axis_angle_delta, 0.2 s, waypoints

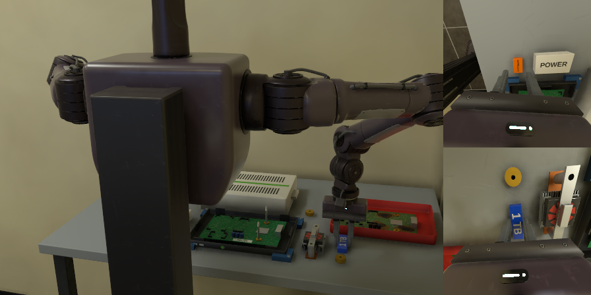R 379 -330 855, 0 0 -100, 0 100 0, 23. L 308 143 915, -1 0 -100, 99 -14 0, 38. Base. Camera -855 -374 1503, 91 28 -30, 28 -96 -3

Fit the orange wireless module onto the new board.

right position: 0.0 0.0 0.0; gripper: 1.4
left position: 0.0 0.2 -2.9; rotation: 0.05 -0.04 1.00 6.9
base: 0.0 0.0 0.0
